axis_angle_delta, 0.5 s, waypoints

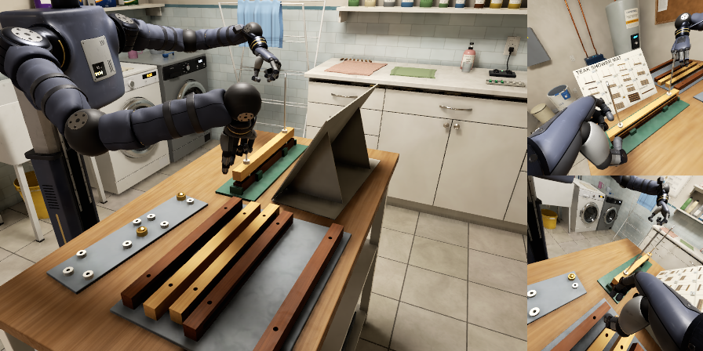R 558 -250 165, -21 0 -98, -12 99 3, 31, tips 15 24 124, 23 70 125, 6 71 124, -10 40 66, -22 39 59. L 560 275 235, -10 -43 -90, -86 49 -14, 19, tips 17 -23 106, 17 -71 107, 6 -44 74, -10 -41 66, -21 -39 59. Base. Camera 785 -1032 550, -15 88 -46, 99 17 -1

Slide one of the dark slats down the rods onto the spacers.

right position: -4.6 -8.9 -5.0; rotation: 0.07 -0.16 0.98 43.3; gripper: 3.4; thumb: 0.0 -0.2 0.1; index: 0.1 0.1 0.0; middle: 0.0 0.0 0.1; ring: 0.0 0.0 0.1; little: 0.1 0.0 0.0
left position: -6.2 1.0 5.5; rotation: -0.57 -0.39 0.73 5.3; gripper: 1.9; thumb: 0.0 0.0 0.0; index: 0.0 0.0 0.0; middle: 0.0 0.0 -0.1; ring: 0.0 0.0 0.0; little: 0.0 0.0 0.0
base: 0.0 0.0 0.0
